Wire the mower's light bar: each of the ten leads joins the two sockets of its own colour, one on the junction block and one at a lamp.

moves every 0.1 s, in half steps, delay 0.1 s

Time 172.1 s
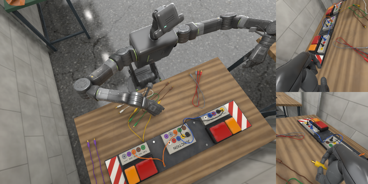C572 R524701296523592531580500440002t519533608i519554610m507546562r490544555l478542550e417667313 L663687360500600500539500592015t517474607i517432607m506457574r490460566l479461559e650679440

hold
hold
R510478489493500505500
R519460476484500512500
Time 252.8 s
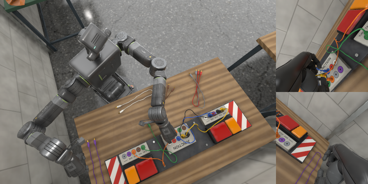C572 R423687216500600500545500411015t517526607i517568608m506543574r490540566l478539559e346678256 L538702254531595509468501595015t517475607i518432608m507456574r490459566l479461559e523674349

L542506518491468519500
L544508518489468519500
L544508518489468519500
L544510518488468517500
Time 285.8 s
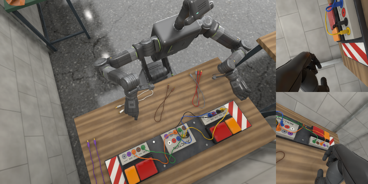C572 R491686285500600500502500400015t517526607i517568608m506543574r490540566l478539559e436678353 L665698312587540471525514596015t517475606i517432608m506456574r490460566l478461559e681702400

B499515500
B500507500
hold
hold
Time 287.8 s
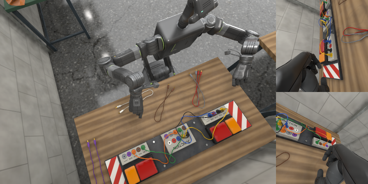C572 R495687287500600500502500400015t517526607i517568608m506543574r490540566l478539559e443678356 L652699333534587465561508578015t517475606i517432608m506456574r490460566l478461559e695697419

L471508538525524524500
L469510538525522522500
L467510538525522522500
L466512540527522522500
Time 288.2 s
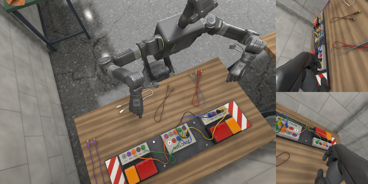C572 R495687287500600500502500400015t517526607i517568608m506543574r490540566l478539559e443678356 L645701340516596475571506570015t517475606i517432608m506456574r490460566l478461559e695697419

L466514540528522520500
L466516540528522518500
L467520538528522518500
L465524538530520516500
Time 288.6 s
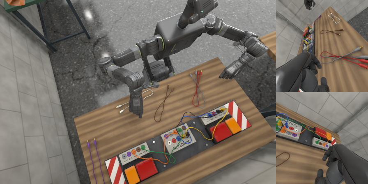C572 R495687287500600500502500400015t517526607i517568608m506543574r490540566l478539559e443678356 L636705349498600496582504557015t517475606i517432608m506456574r490460566l478461559e694700417

L464526540530520514500e492512485
L464530540530522514500e492514485
L464536540530522514500
L463546537533520512500
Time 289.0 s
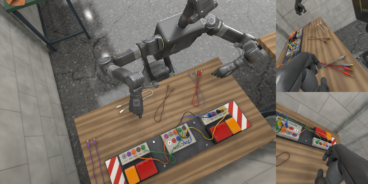C572 R495687287500600500502500400015t517526607i517568608m506543574r490540566l478539559e443678356 L628712358489598519589502545015t517475606i517432608m506456574r490460566l478461559e692703414

L463554537531520510500
L465570538523514507500
L469582536514508504500
L480582526
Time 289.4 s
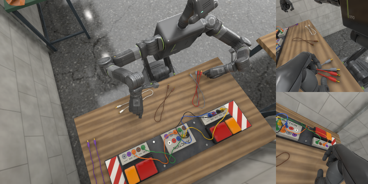C572 R495687287500600500502500400015t517526607i517568608m506543574r490540566l478539559e443678356 L621723365486593535593500536015t517475606i517432608m506456574r490460566l478461559e690709413

L490572515
L497544508
L499516504
hold
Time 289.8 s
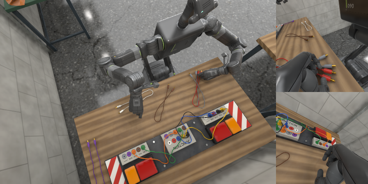C572 R495687287500600500502500400015t517526607i517568608m506543574r490540566l478539559e443678355 L619736367486592537594500535015t517475606i517432608m506456574r490460566l478461559e689716417

hold
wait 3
L500496500
hold
hold
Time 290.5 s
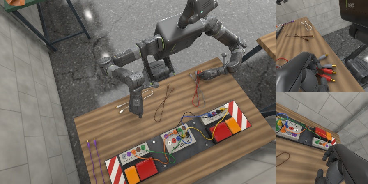C572 R495687287500600500502500400015t517526607i517568608m506543574r490540566l478539559e443678355 L619736367486592537594500535015t517475606i517432608m506456574r490460566l478461559e689716417

hold
L502516500
L502530498
L500532500
L500526502
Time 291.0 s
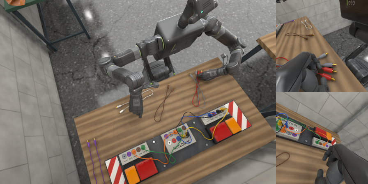C572 R495687287500600500502500400015t517526607i517568608m506543574r490540566l478539559e443678356 L619740367486592537594500535015t517475606i517432608m506456574r490460566l478461559e688718418

L502518502
L502510502500502500500
L504506503500512500500
L508504501500526500500
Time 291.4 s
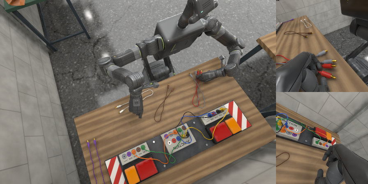C572 R495687287500600500502500400015t517526607i517568608m506543574r490540566l478539559e443678356 L619743367486592537594500535015t517475606i517432607m506456574r490460566l478461559e688719419

L510504501500534500500
L512504504500536500500
L512504504500534498500
L511504506500534498500
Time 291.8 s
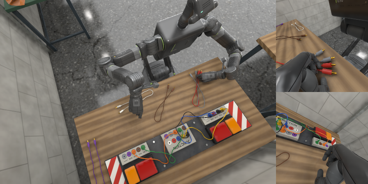C572 R495687287500600500502500400015t517526607i517568608m506543574r490540566l478539559e443678355 L621743366494592539599501512016t517475606i517431607m506456574r490460566l478461559e685719411

L511504506500536498500e488492468
L512504504500536498500e488490468
L512504504500536498500i500502501e492482469
L512504504500536498500e494476469
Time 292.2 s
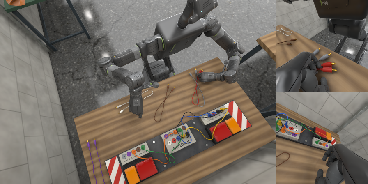C572 R495687287500600500502500400015t517526607i517568608m506543574r490540566l478539559e443678356 L623743366503592539599501488016t517475606i517431607m506456574r490460566l478461559e682717405

L512504504500536498500i500503501e498470469
L511506506498534498500e498472471
L509506505498522498500e498482482
L507506505500510498500
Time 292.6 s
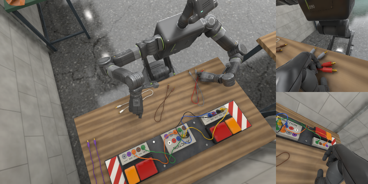C572 R495687287500600500502500400015t517526607i517568608m506543574r490540566l478539559e443678355 L624743366512592536594501466015t517475606i517431608m506456574r490460566l478461559e682712399

hold
hold
hold
L505496505i500503501
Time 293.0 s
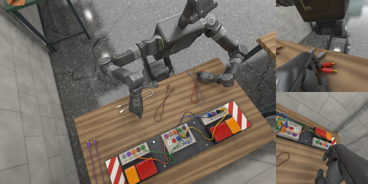C572 R495687287500600500502500400015t517526607i517568608m506543574r490540566l478539559e443678355 L624743366513592537593501464015t517475606i517432607m506456574r490460566l478461559e682712399

L505490505498504498500e506480497
L507490507494514499500e509468495
L507492509492524503500i500501500e507466493
L507496511491530505500e505470491
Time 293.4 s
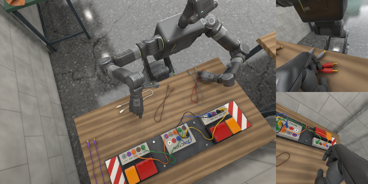C572 R495687287500600500502500400015t517526607i517568608m506543574r490540566l478539559e443678355 L626742366515593535592500460014t517475606i517434609m506456574r490460566l478461559e683708399

L509498511491530505500i500499499e505468491
L509498509491530505500e505468493
L509498509491532505500i500498499e503468492
L509500511493532505500e503470492
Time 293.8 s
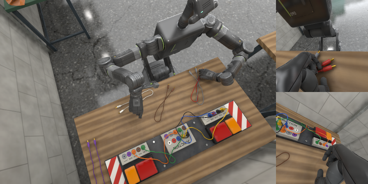C572 R495687287500600500502500400015t517526607i517568608m506543574r490540566l478539559e443678356 L627742368518595525581500442014t517475606i517433608m506456574r490460566l478461559e684702397

L509500511495528505500e503470494
L507506507495518505500e502478498
L503514504i500499501e502488500
hold
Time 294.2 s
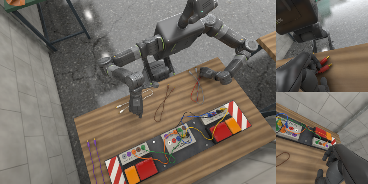C572 R495687287500600500502500400015t517526607i517568608m506543574r490540566l478539559e443678356 L628742369518597517568500427015t517475606i517432607m506456574r490460566l478461559e685695396

L502506502
hold
hold
Li499499501
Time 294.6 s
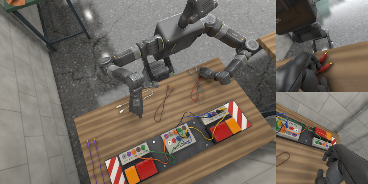C572 R495687287500600500502500400015t517526607i517568608m506543574r490540566l478539559e443678356 L628743369518597517568500427015t517474606i517432607m506456574r490460566l478461559e685695396

hold
L502498502
L502490502
L503488504503496496500i500500501
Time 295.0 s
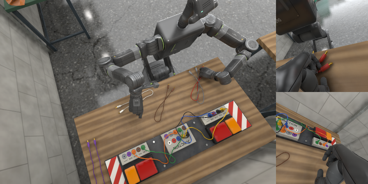C572 R495687287500600500502500400015t517526607i517568608m506543574r490540566l478539559e443678356 L629743369518597517568500427015t517474606i517431608m506456574r490460566l478461559e685695396

L509492509505488495500
L512496514505482493500i500501499
L512500516505480493500
L511504511505484495500
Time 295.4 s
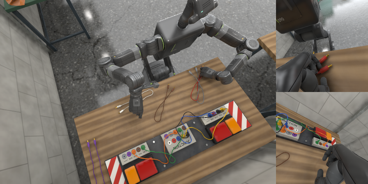C572 R495687287500600500502500400015t517526607i517568608m506543574r490540566l478539559e443678356 L630742371520595522574500433015t517474606i517432608m506456574r490460566l478461559e687695399

L505512507
L503516504
Li500500501
hold
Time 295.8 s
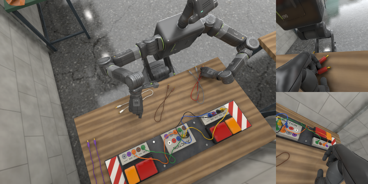C572 R495687287500600500502500400015t517526607i517568608m506543574r490540566l478539559e443678356 L631743372520595525578500437015t517474606i517432607m506456574r490460566l478461559e687696400

hold
Lt500500501
L501502504500500500500
Lt500498501i500502501
